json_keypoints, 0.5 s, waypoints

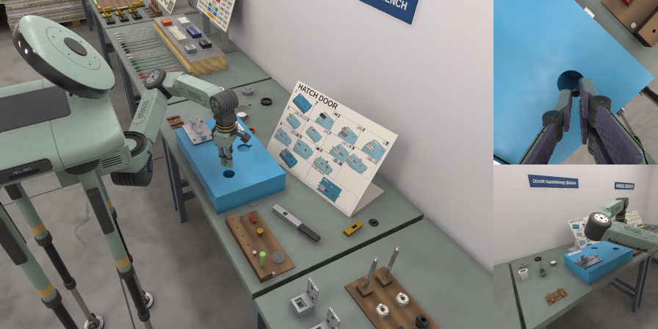R 543 -56 161, 2 0 -100, -77 -64 -2, 8. Base. Camera 153 -980 1042, 33 67 -67, 89 -45 0
{"arm": {"points": [540.6, -56.5, 280.6, 554.0, -47.2, 160.9, 532.4, -65.0, 160.4]}, "base": [0.0, 0.0, 0.000]}

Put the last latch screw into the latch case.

{"arm": {"points": [527.1, 123.3, 325.7, 535.4, 138.2, 206.2, 525.2, 114.7, 205.3]}, "base": [0.2, -0.1, 0.000]}
